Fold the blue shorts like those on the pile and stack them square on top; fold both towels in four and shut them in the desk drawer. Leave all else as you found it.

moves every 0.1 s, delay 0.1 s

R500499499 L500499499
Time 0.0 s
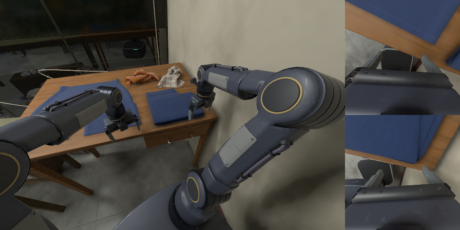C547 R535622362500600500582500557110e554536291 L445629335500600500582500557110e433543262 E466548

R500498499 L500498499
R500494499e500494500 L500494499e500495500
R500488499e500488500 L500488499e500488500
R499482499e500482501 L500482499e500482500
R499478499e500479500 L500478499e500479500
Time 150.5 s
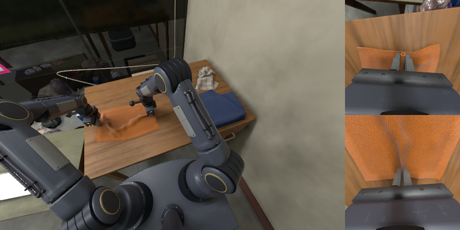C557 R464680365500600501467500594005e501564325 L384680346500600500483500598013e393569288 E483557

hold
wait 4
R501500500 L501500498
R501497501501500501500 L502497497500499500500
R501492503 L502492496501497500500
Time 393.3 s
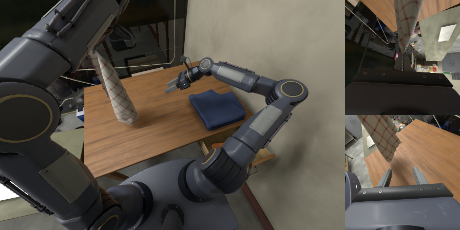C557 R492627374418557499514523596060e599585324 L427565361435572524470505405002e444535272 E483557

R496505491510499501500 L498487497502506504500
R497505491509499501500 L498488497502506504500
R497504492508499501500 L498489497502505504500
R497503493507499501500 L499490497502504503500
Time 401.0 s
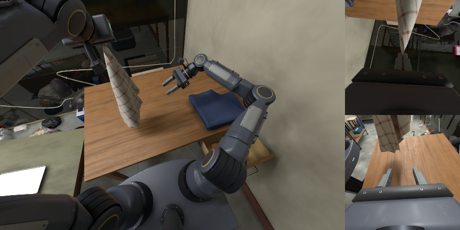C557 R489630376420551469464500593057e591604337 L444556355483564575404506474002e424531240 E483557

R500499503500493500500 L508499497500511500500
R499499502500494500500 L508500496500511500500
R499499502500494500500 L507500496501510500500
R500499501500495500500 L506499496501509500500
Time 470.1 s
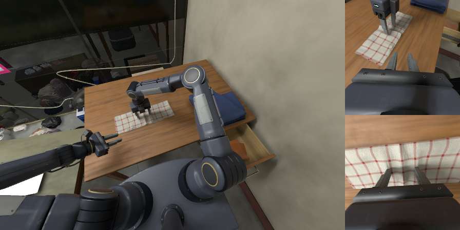C557 R453677363500600500593500536067e524588347 L429660317561556556568500427028e377564239 E483557

R501505499
R501506499
R501505500
R501503500
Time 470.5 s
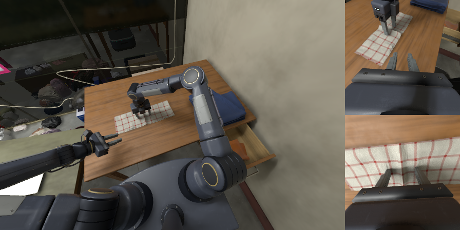C557 R453680362500600499593500536067e523589348 L429660317561556556568500427028e377564239 E483557

hold
R501501499501500500497
hold
hold
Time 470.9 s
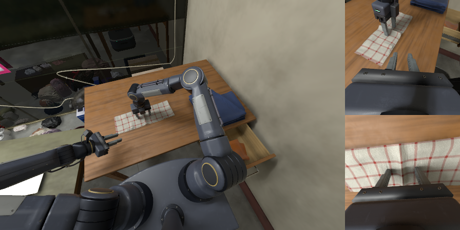C557 R453681363500600500593500536067e523589348 L429660317561556556568500427028e377564239 E483557

hold
hold
hold
R502501500500500500495
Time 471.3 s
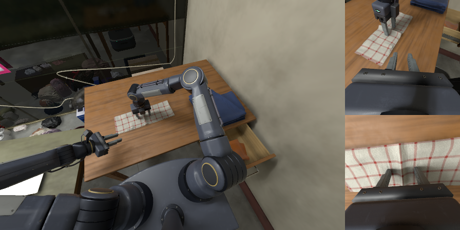C557 R453681363500600500593500536064e523589348 L429660317561556556568500427028e377564239 E483557

hold
hold
R502501499500500500492
hold
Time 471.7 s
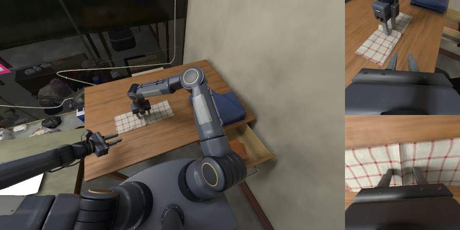C557 R453681363500600500593500536059e523589348 L429660317561556556568500427028e377564239 E483557

hold
hold
R501501499500501500492
hold
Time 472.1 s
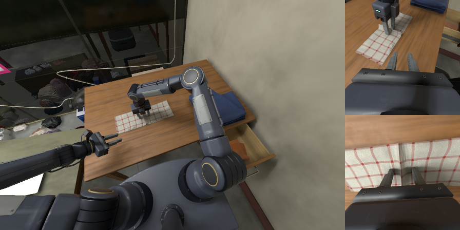C557 R453681363500600500593500536045e523589348 L429660317561556556568500427028e377564239 E483557

R501501500500500500503
hold
hold
R501501499500500500490
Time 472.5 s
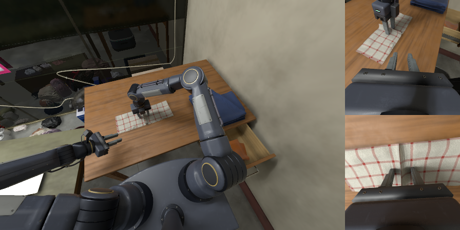C557 R453681363500600500593500536047e523589348 L429660317561556556568500427028e377564239 E483557

R501501499500500500490
R502501499500500500490
hold
hold
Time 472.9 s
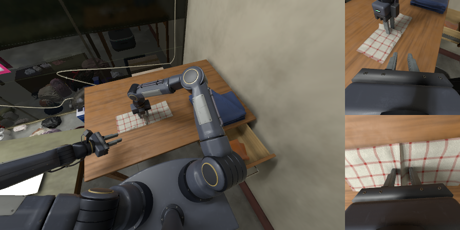C557 R453681363500600500593500536037e523589348 L429660317561556556568500427028e377564239 E483557

R501501500500500500493
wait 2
R502501499500500500504
R502501499500500500510
hold
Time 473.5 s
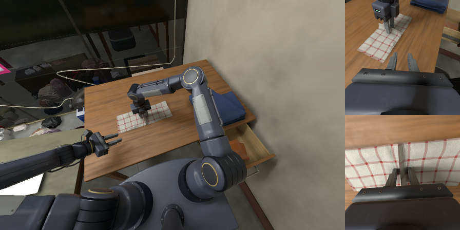C557 R453681363500600500593500536030e523589348 L429660317561556556568500427028e377564239 E483557

R501501499499500500497
hold
hold
hold
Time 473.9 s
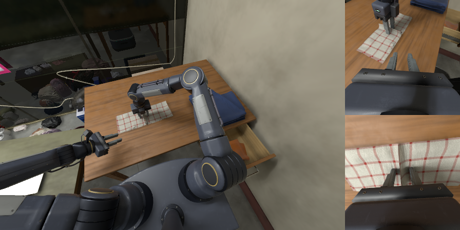C557 R453680363500600500593500536032e523589348 L429660317561556556568500427028e377564239 E483557

hold
hold
R501501499500500500497
hold
hold
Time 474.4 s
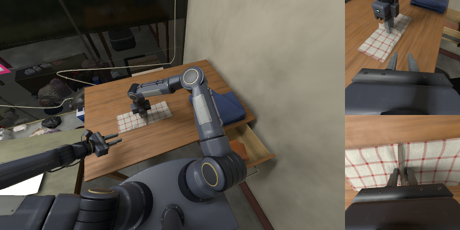C557 R453680363500600500593500536025e523589348 L429660317561556556568500427028e377564239 E483557

hold
R502501499500500500497
R501501499500500500509
R501501500500500500496
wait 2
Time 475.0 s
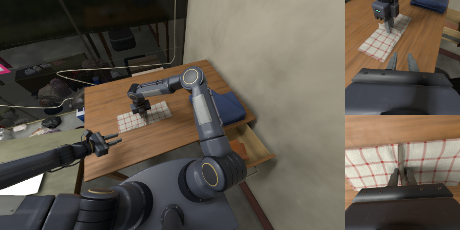C557 R453680363500600500593500536022e523589348 L429660317561556556568500427028e377564239 E483557

hold
hold
hold
R501501499500500500491
R501501499500500500491
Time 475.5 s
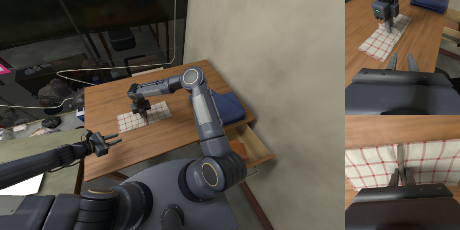C557 R453681363500600500593500536019e523589348 L429660317561556556568500427028e377564239 E483557

R501501499500500500503
hold
R501501499500500500497
R501501499500500500494
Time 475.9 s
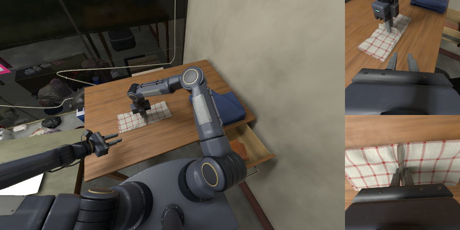C557 R453680363500600500593500536013e523589348 L429660317561556556568500427028e377564239 E483557

R501501499500500500494
R501501499500500500494
hold
R502501499500500500504
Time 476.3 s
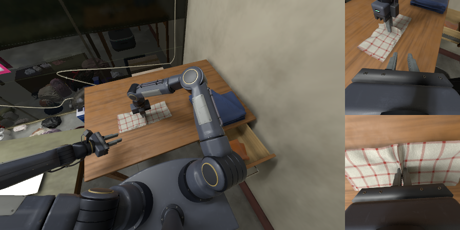C557 R453681363500600500593500536004e522589348 L429660317561556556568500427028e377564239 E483557

R502501499500500500495
hold
hold
hold
hold
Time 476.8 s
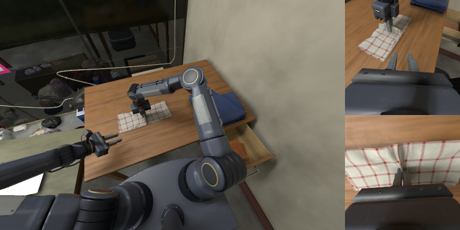C557 R453681363500600500593500536003e523589348 L429660317561556556568500427028e377564239 E483557

hold
hold
R501501499
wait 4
R501499499
R501497499
R501494499
R501491499
R501489500e504498500
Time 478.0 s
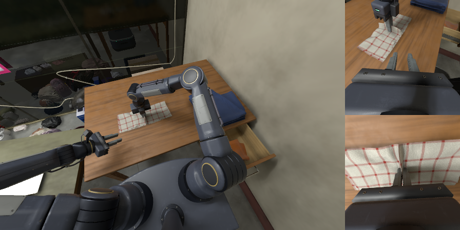C557 R453679362500600500593500536003e523588347 L429660317561556556568500427028e377564239 E483557

R501489500
R501488500
R501488499
R501489499
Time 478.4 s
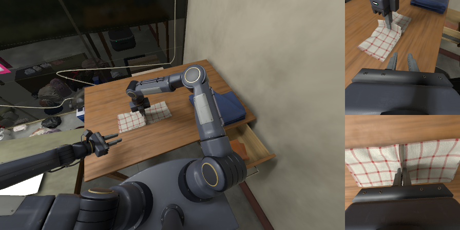C557 R453675363500600500593500536003e524587347 L429660317561556556568500427028e377564239 E483557

R501490499
R501493499
R501496499
R501497500
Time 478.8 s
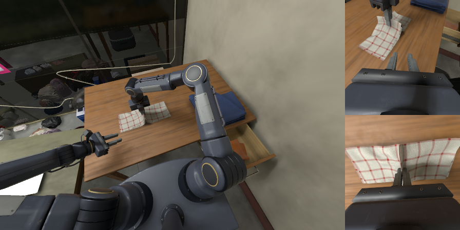C557 R453671362500600500593500536003e524584346 L429660317561556556568500427028e377564239 E483557

hold
hold
hold
R501498499
R501496499
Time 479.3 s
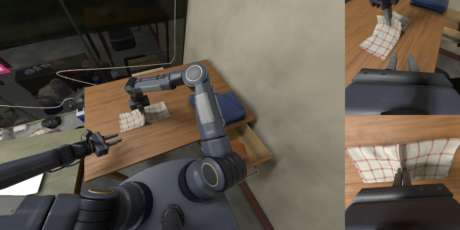C557 R453670363500600500593500536003e524584346 L429660317561556556568500427028e377564239 E483557

R501493499
R501491499
R501489499
R501487499
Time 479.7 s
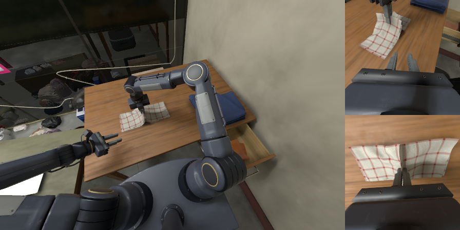C557 R453668362500600500593500536003e525583346 L429660317561556556568500427028e377564239 E483557

R501485499
R502483500
R502483500
R501483499e504496499
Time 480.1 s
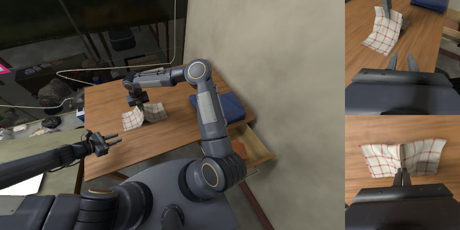C557 R453661363500600500593500536003e526579345 L429660317561556556568500427028e377564239 E483557

R502483499
R502483499
R502484499
R501484499
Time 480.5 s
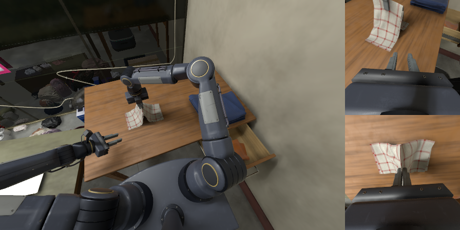C557 R453654362500600500593500536003e527577344 L429660317561556556568500427028e377564239 E483557

R501484499
R502484499
R503484499
R503483499
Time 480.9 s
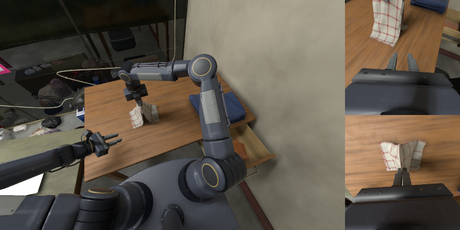C557 R454647362500600500593500536003e528574342 L429660317561556556568500427028e377564239 E483557

R503482498500500501500
R503481498
R503481498
R503482498e504496498
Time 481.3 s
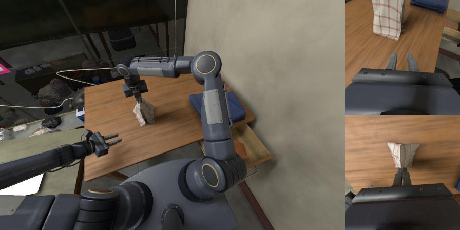C557 R454640362499600500593501536003e529570341 L429660317561556556568500427028e377564239 E483557

R503483498501500501500
R504483499
R503484498
R503486498
